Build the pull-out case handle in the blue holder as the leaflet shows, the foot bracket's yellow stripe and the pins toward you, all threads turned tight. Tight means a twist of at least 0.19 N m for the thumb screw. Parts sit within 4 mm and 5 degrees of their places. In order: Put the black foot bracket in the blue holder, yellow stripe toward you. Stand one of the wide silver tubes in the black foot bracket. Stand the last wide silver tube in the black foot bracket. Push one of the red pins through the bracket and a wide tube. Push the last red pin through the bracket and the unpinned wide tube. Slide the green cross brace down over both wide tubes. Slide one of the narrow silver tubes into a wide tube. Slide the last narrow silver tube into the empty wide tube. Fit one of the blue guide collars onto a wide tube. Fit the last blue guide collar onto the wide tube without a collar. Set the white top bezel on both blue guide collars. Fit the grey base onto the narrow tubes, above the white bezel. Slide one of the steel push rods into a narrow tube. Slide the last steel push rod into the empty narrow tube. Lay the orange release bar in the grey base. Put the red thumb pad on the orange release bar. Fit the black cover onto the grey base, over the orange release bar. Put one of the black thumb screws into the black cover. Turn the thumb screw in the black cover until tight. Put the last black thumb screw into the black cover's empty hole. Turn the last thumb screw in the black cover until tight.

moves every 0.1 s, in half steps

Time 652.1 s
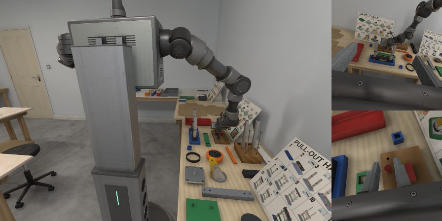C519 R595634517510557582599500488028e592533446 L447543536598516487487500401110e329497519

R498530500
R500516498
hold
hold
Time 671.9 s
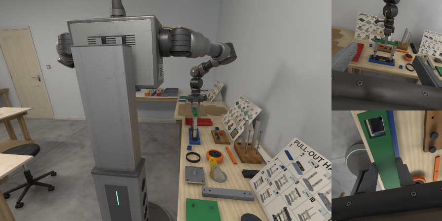C519 R552597515499600491599500488035e588495484 L447543535598515487487500401110e329497519

hold
R502500500
hold
hold
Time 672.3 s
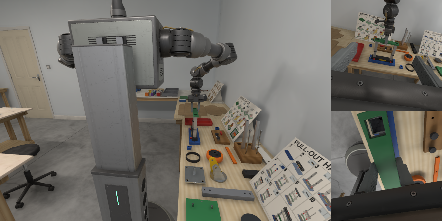C519 R552598515499600492599500488035e588495484 L447543536598516487487500401110e329497519

hold
hold
hold
hold
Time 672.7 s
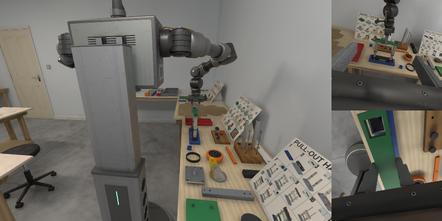C519 R552598515499600492599500488035e588495484 L447543536598515487487500401110e329497519

R500496500
R500494500
R498494498
hold
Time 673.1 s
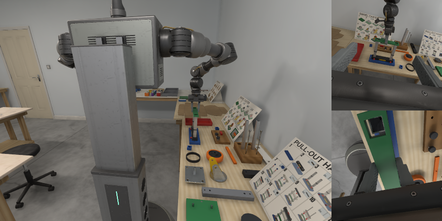C519 R552597515499600492599500488035e588495484 L447543536598516487487500401110e329497519

R500498498
hold
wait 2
R500498500502500500500
R500494500508500499500
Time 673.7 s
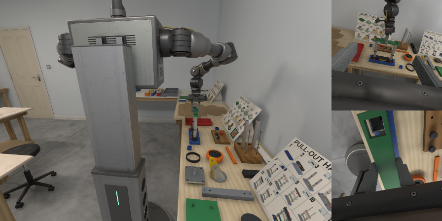C519 R552596515499600493599500489035e589495483 L447543536598515487487500401110e329497519

R498496500510500499500
R500504498
R500510498
R500508500
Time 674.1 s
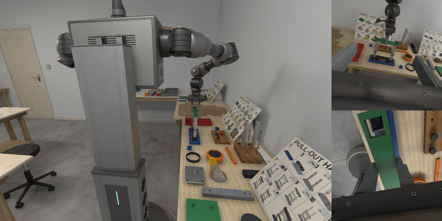C519 R552597514499600496599501488035e590495482 L447543536598516487487500401110e329497519

R500506502
R500506500500500500500
R500506500498500500500
R500506498496500500500
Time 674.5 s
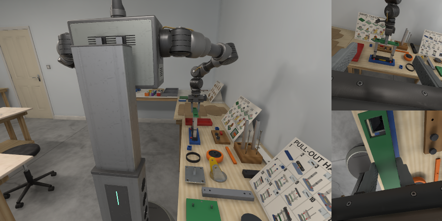C519 R552598515499600495599500489035e589495482 L447543536598515487487500401110e329497519

R500508498492500501500
hold
R500500500502500500500
hold
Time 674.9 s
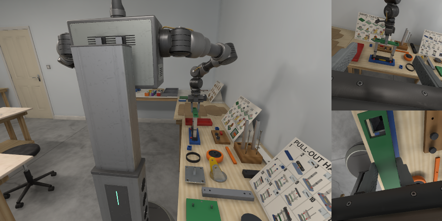C519 R552597515499600494599500489035e589495483 L447543536598515487487500401110e329497519

R502502500502500500500
hold
hold
hold
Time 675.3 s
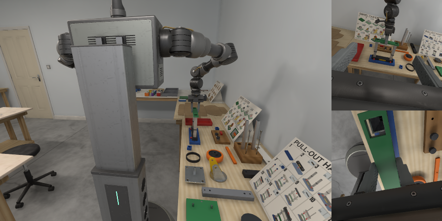C519 R552597515499600494599500489035e589495483 L447543536598515487487500401110e329497519

R500496498500500500500
R500490498
R502492500496500500500
R502498500494500500500
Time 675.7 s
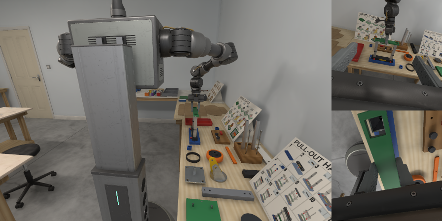C519 R552596515499600492599500489035e589495483 L447543536598516487487500401110e329497519

hold
R498500500498500500500
hold
hold
hold
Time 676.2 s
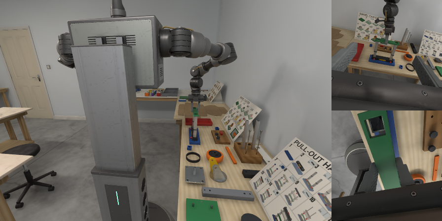C519 R552597515499600491599500489035e588495484 L447543536598516487487500401110e329497519

R502504500502500500500
R502510500504498500500
R502512498504498500500
R502510498502500500500
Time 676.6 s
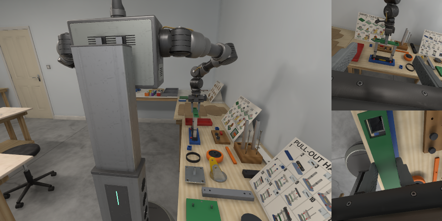C519 R552598515499600493599500489035e589495483 L447543536598515487487500401110e329497519

R500500500500500500500
R500500500498500500500
hold
hold
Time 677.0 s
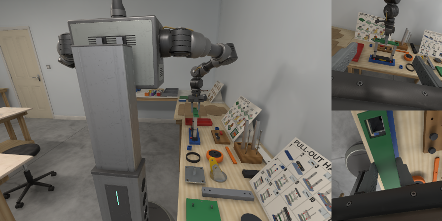C519 R552598515499600493599500489035e589495483 L447543536598516487487500401110e329497519

hold
hold
R500496498
hold
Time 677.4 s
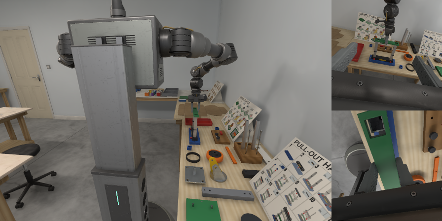C519 R552597514499600492599500489035e589495483 L447543536598516487487500401110e329497519

R500496500498500500500
R500496498
hold
hold
hold
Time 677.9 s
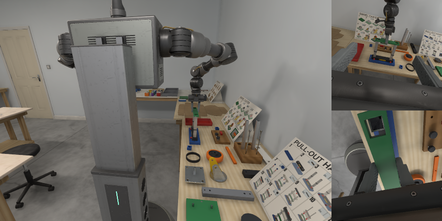C519 R552597514499600491599500489035e588495483 L447543536598515487487500401110e329497519

R500498500504500500500
R500496500510500499500
R498496500512500499500
R498502500
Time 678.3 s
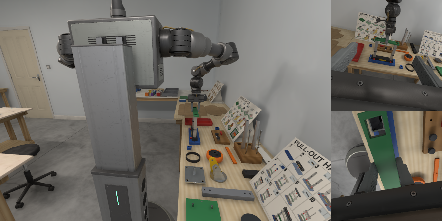C519 R552596514499600497599500489035e590495481 L447543536598516487487500401110e329497519

R500508500
R500510500
hold
R500506502500500500500
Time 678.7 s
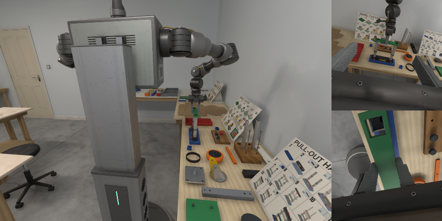C519 R552598514499600497599500489035e590496481 L447543536598515487487500401110e329497519

R502506500498500500500
R500506500496500500500
R500508498492500501500
R500508498492500501500
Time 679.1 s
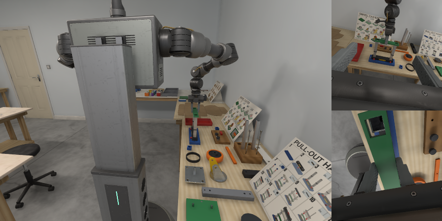C519 R552598515499600495599500489035e589496482 L447542535598515487487500401110e329497519

R502500500502500500500
hold
hold
R500502500500500500500
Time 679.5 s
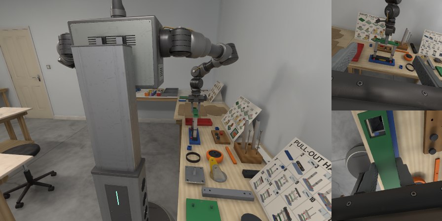C519 R552597515499600495599500489035e589496482 L447543536598516487487500401110e329497519

hold
hold
hold
R500500498
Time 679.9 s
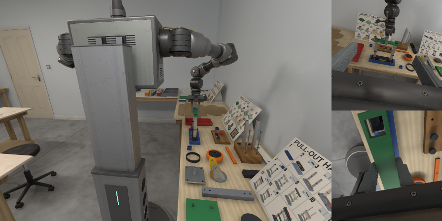C519 R552598515499600495599500489035e589496482 L447543536598515487487500401110e329497519

R500498498
R500496500500500500500
R498496504
hold
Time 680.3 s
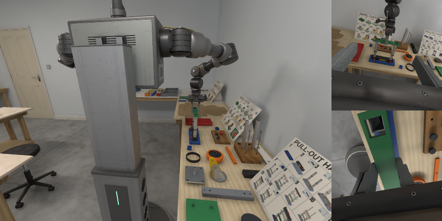C519 R552597515499600495599500489035e589496482 L447543536598516487487500401110e329497519

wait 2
R500500500
hold
R500504500
R500508500
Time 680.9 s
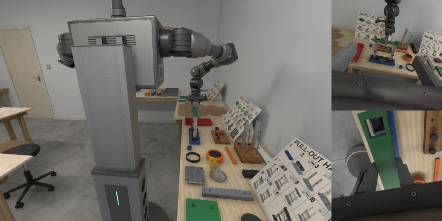C519 R552597515499600495599500489035e589496483 L447543536598516487487500401110e329497519

R500512500
R500510498498502500500
R500506498
hold
